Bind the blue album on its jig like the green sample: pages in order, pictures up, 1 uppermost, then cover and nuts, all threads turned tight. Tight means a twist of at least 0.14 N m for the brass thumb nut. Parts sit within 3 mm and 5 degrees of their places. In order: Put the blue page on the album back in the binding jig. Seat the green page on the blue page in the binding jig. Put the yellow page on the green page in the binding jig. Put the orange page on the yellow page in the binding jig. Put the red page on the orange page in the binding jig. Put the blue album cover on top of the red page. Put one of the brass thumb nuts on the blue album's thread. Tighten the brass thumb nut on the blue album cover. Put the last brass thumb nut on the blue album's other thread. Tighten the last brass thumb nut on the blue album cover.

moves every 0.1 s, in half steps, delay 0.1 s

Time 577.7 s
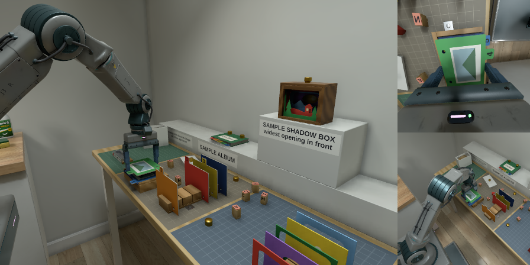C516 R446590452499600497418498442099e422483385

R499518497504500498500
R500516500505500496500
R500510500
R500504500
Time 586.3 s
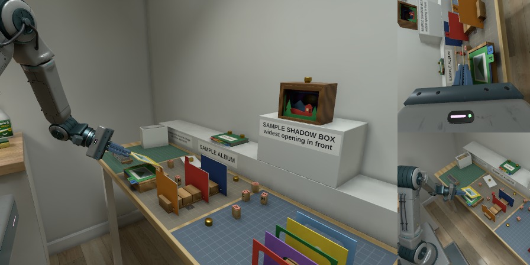C516 R438573445591542503461588472001e387473399

R494536494512500484500
R498532496511500486500
R498532496511500486500
R496532495511500486500
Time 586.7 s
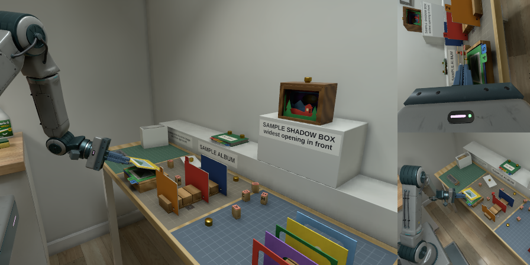C516 R437580445595531507471594479001e387481408

R498526496508500486500
R499518497506500490500
hold
hold
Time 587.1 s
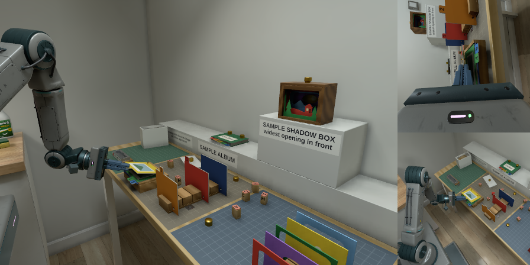C516 R436585444597522509480597485001e386489416

R500500500
hold
hold
hold
R500498500501500498540
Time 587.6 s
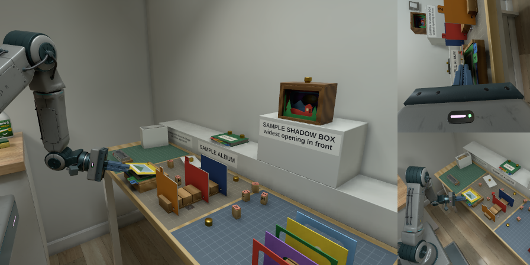C516 R436586444597521509481597486001e386489416

R500500500501500498540
R500500500500500500540
R500500500500500500514
hold
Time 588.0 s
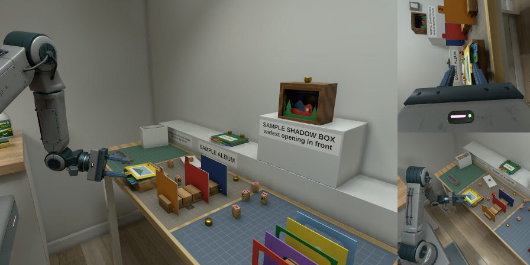C516 R436586444598520509481597486043e386490417

hold
R492498498
R477494496
R464486495498500503478
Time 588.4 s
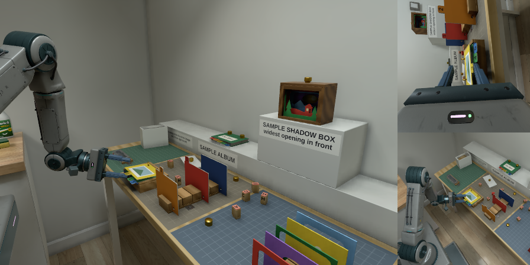C516 R436586444598520509481597486048e386490417

R460478490496502507500
R474466485490500513500
R501452479482500522500
R523444474478500529500
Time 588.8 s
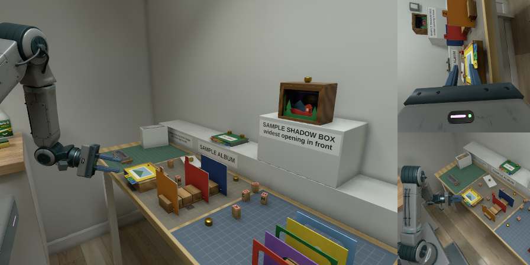C516 R428582442596525508477596483026e383484412

R532444470479502532500
R534450471479500532500
R536456470480500530500
R542464469480500530500
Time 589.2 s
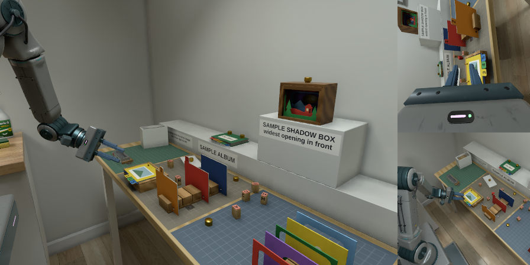C516 R434570436589545502457585469026e384468392

R545472468477500531500
R547478468477500531500
R549482464478500529500
R552486464480500530500
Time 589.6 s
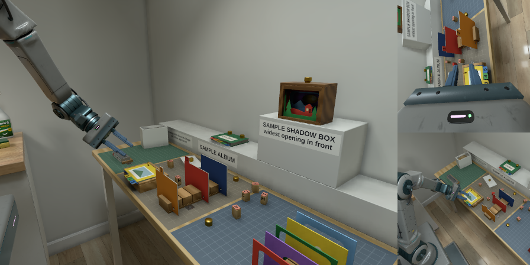C516 R443564429577563492440568457026e385461378

R555488463480498530500
R557490464477498531500
R557492464477500531500
R554496465477500531500
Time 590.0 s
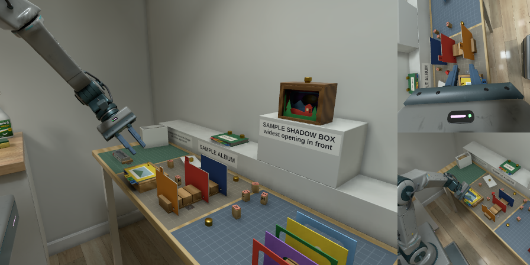C516 R453562422564575484429549449026e389460372

R551502465478500529500
R546512469478498529500
R541522474477498531500
R534526478479500527500
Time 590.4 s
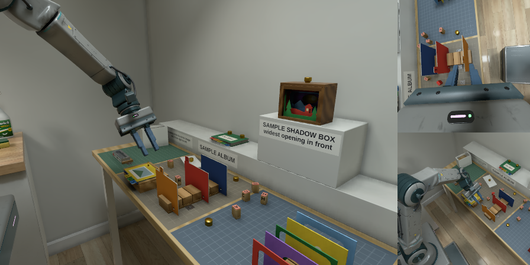C516 R465562414544584469420521443026e399463373

R525524485485500521500
R514518492490500513500
R507508497
hold
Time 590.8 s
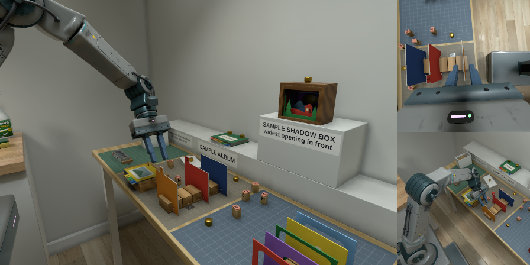C516 R470567411530586459419501442026e408469376

hold
hold
hold
R500508500
R502518501
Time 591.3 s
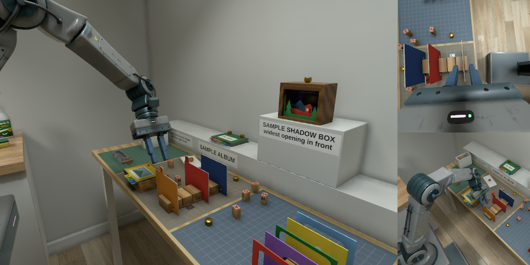C516 R470567411530586458419500442026e409469376

R504526500
R503528499
R500526500
R500520500
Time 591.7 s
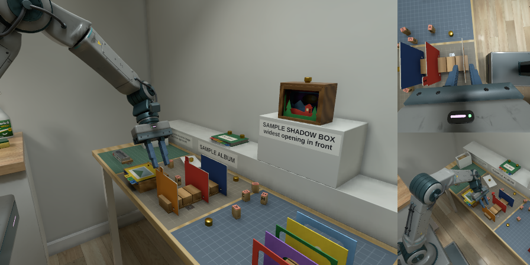C516 R471572411530586458419500442026e410471378

R500512500
hold
hold
R500500500500500500474
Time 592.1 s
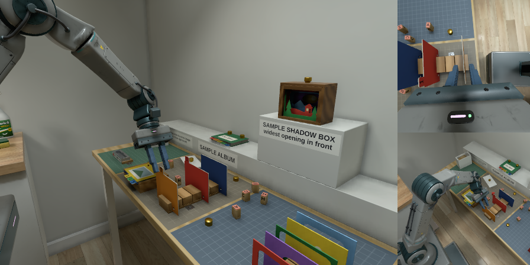C516 R471575411530586458419500442026e411472379

hold
hold
hold
R500496500
R500482500
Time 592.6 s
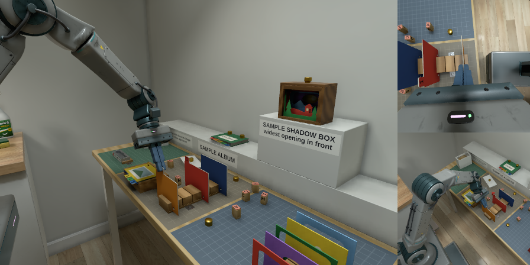C516 R471575411530586458419500442001e411472379

R497462501501500498500
R493442503503500495500
R485426505507500492500
R471416510512500484500
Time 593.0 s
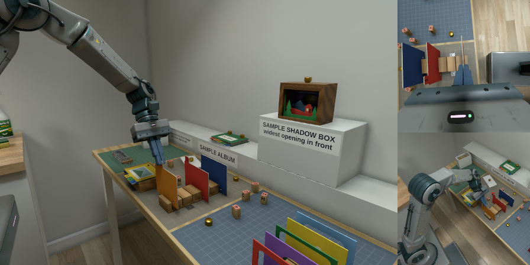C516 R470570411530586459419501442001e408469377

R456412516518500474500
R446418524523500469500
R445432530523500469500
R445456542523500469500
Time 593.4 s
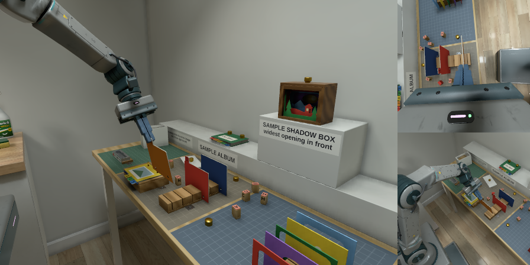C516 R462551414545584469421522443001e393460368

R445478553521500468500
R443500564521500468500
R444516571523500469500
R444530574523500469500
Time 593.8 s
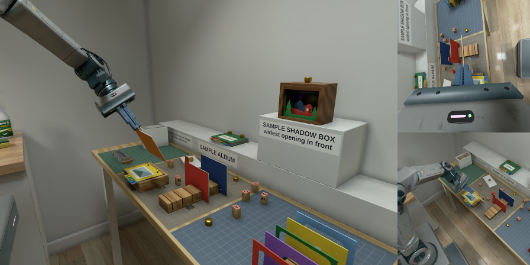C516 R451545425563575482429548449001e383457366

R447542573523500469500
R455558568523500469500
R461570561523500469500e521540589
R469582552523500469500e524552600
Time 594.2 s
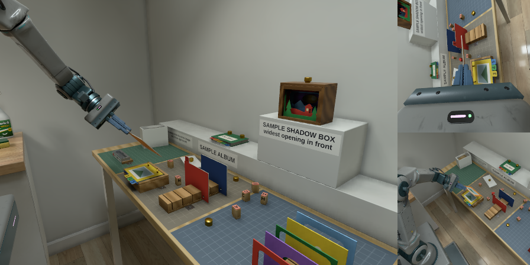C516 R440553440579561494443570458001e383460377

R475586541521500473500
R483570529517500480500
R490546517510500487500
R497522505506500494500
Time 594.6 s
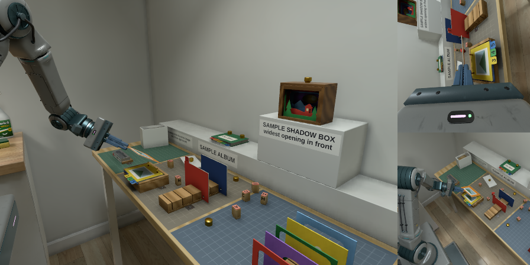C516 R434569450589545502458585469001e387471397

hold
hold
hold
hold
R499510497502500497500
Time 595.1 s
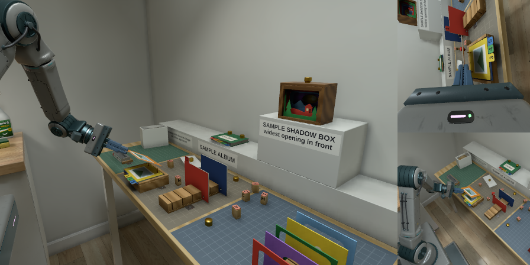C516 R434572451590543504460587471001e387474400

R498520496506500490500
R498532496509500485500
R496538495513500482500
R497542493514500480500
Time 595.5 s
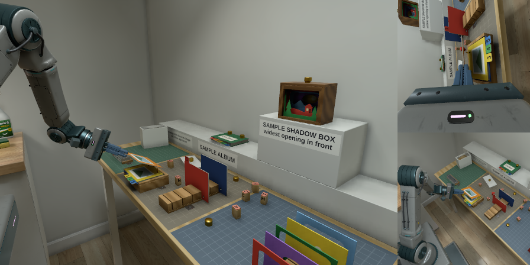C516 R434576450593537505465590474001e387477405

R496540495514500480500
R498534496513500482500
R497526498510500487500
R500516500
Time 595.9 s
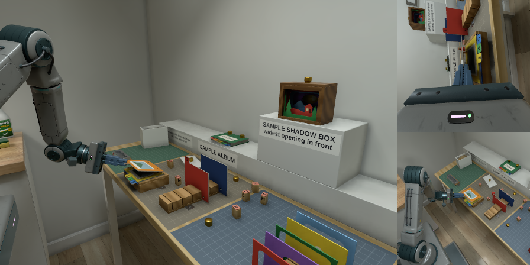C516 R432583449597523509478596484001e386488415

hold
hold
R500500500500500500540
R500500500500500500540
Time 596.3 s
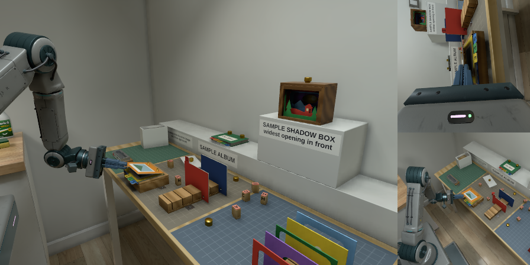C516 R432586449597521509481597486001e386490418

R500500500500500500529
hold
hold
hold
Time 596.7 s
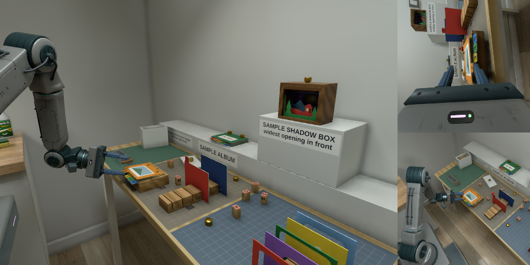C516 R432586449597521509481597486048e386490418

R498498499
R485496498
R470492496500500500478
R463482492498500503500
R468472488492502509500
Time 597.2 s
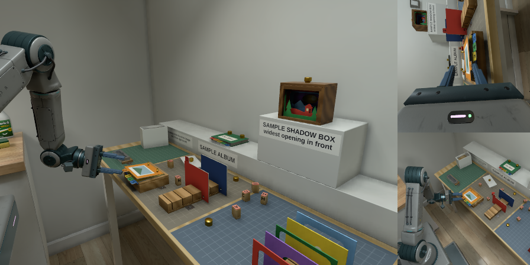C516 R428585449597521509481597486028e384490417

R495458485487502518500
R522448483482500526500
R540444480477500531500
R545446480477500531500
